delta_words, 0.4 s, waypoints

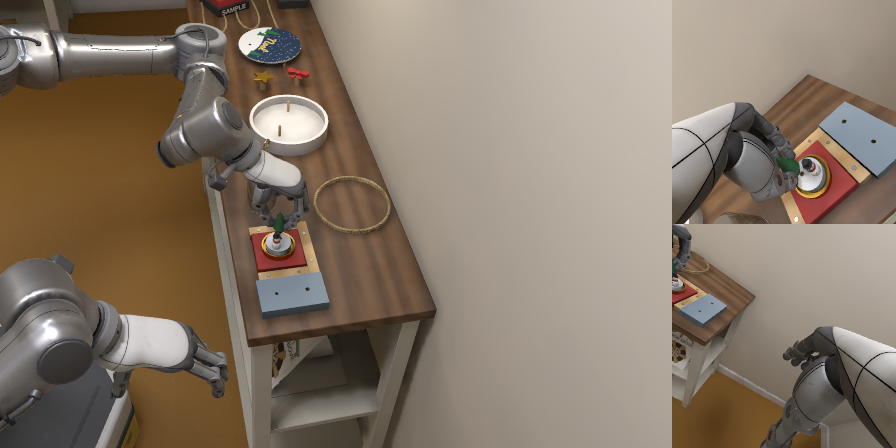R -154 791 449, 0 100 0, 98 0 19, 104, tips 9 -10 133, 25 112 135, 7 113 135, -11 113 131. L -28 908 846, 0 100 0, -100 0 -7, 13, tips 16 -34 134, 25 -64 135, 7 -63 135, -11 -47 60. Camera 995, 6 73 68, 100 -8 0

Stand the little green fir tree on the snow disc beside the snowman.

R right 0 tipaway 0 L right 2 down 12 near 2 cw 1 close 13t500489497i500505498m500505498r500501500
